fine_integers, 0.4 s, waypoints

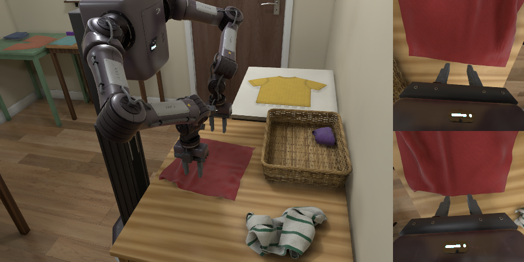R 294 -185 77, 0 0 -100, 100 -6 0, 42. L 311 109 77, 0 0 -100, -100 5 0, 42. Base. Camera 620 -1000 820, -29 79 -54, 95 30 -8
29378,-18503,7711,22846,21555,49,4168,31130,10944,7695,21638,-22751,-38,4180,0,0,0

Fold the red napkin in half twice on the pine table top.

28331,-19028,1321,23046,21361,-2,4102,30610,11070,1413,21476,-22907,47,4232,-4,-1,0
